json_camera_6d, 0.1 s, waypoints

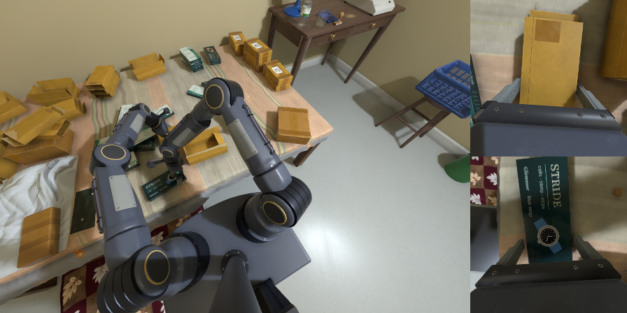R -307 94 792, -23 60 77, -59 -71 38, 102. L -363 -131 911, 30 31 90, 46 78 -42, 110. Camera 767, 0 -48 -88
{"right": {"position": [-0.307, 0.094, 0.792], "rotation": [-0.773, 0.367, -0.517, -0.593, -0.709, 0.383], "gripper": 0.102}, "left": {"position": [-0.363, -0.131, 0.911], "rotation": [0.833, -0.545, -0.094, 0.463, 0.780, -0.420], "gripper": 0.110}}

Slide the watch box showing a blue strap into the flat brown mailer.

{"right": {"position": [-0.307, 0.097, 0.798], "rotation": [-0.775, 0.371, -0.512, -0.592, -0.708, 0.385], "gripper": 0.102}, "left": {"position": [-0.363, -0.128, 0.916], "rotation": [0.837, -0.540, -0.093, 0.457, 0.782, -0.423], "gripper": 0.110}}
